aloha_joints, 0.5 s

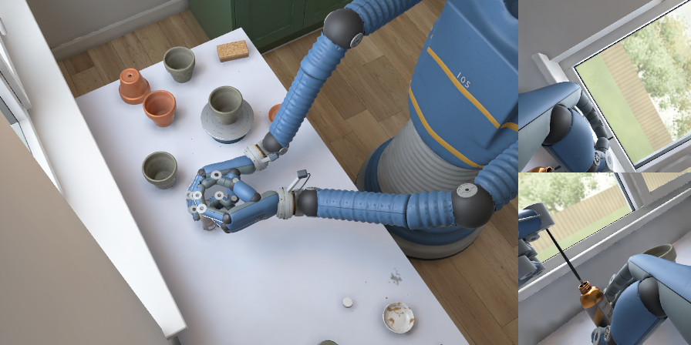R joints 100 -10 2 70 8 47 62, 992 -76 71, 67 61 -42, 72 -68 16, 39, tips 27 39 198, 37 104 200, 7 103 199, -22 99 194. L joints 90 13 60 65 -37 40 57, 992 -75 286, 46 -88 8, -89 -46 -1, 0, tips 30 -66 175, 34 -86 178, 11 -72 101, -18 -69 91. Torso joints 205. Camera 1178 590 1633, -23 -41 -89, -87 49 0
[1.567, 0.224, 1.039, 1.142, -0.644, 0.691, 1.003, 0.00, 0.030, -0.066, 0.175, 0.034, -0.086, 0.178, 0.011, -0.072, 0.101, -0.018, -0.069, 0.091, 1.747, -0.179, 0.043, 1.222, 0.134, 0.817, 1.088, 0.26, 0.027, 0.039, 0.198, 0.037, 0.104, 0.200, 0.007, 0.103, 0.199, -0.022, 0.099, 0.194, 0.205]

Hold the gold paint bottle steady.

[1.433, 0.165, 1.020, 0.993, -0.784, 0.723, 1.125, 0.00, 0.031, -0.070, 0.173, 0.035, -0.081, 0.175, 0.011, -0.072, 0.102, -0.018, -0.069, 0.090, 1.747, -0.179, 0.043, 1.222, 0.134, 0.819, 1.088, 0.16, 0.028, 0.049, 0.196, 0.037, 0.097, 0.198, 0.007, 0.100, 0.198, -0.022, 0.099, 0.194, 0.205]
